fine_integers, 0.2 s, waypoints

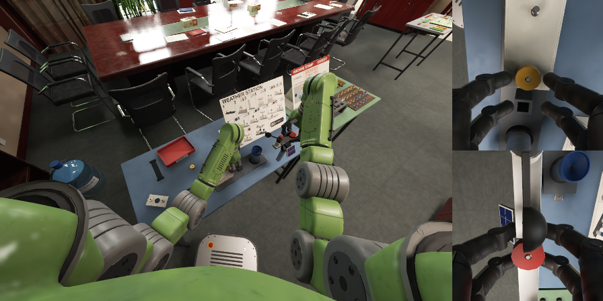R 575 -246 273, 0 0 -100, 78 63 0, 16, tips 19 -15 145, 18 17 145, -18 17 145, -18 -16 145. L 484 23 119, 0 0 -100, 72 69 0, 31, tips 18 23 147, 18 -24 147, -18 -23 146, -18 23 147. Base. Camera 106 6 809, 56 6 -83, 10 -99 0
57499,-24615,27316,-13491,-28338,-27,1636,1884,-1542,14544,1842,1695,14516,-1842,1653,14507,-1842,-1590,14522,48447,2339,11888,-12387,-28855,-54,3145,1805,2346,14677,1842,-2399,14667,-1842,-2311,14639,-1842,2340,14668,0,0,0

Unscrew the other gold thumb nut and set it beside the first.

57474,-24594,27478,-13495,-28347,-9,175,1888,2240,12049,1892,-3659,9707,-1842,-3551,10005,-1792,3547,10366,47584,1858,11919,-19565,-24612,61,3157,1804,2378,14726,1842,-2375,14664,-1842,-2192,14668,-1842,2315,14673,0,-1,0
